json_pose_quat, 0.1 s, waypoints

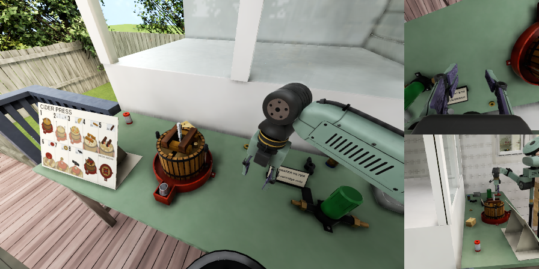R 542 -23 964, 0 1 -100, 27 96 1, 58. Base. Head 22 40. Camera 235 32 1350, 71 29 -64, 38 -93 0
{"arm": {"position": [0.542, -0.023, 0.964], "rotation": [0.002, 0.135, 0.991, 0.004], "gripper": 0.058}, "base": [0.000, 0.000, 0.000], "head": [0.385, 0.697]}

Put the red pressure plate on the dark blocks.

{"arm": {"position": [0.530, -0.098, 0.947], "rotation": [-0.003, 0.152, 0.988, 0.002]}, "head": [0.366, 0.696]}
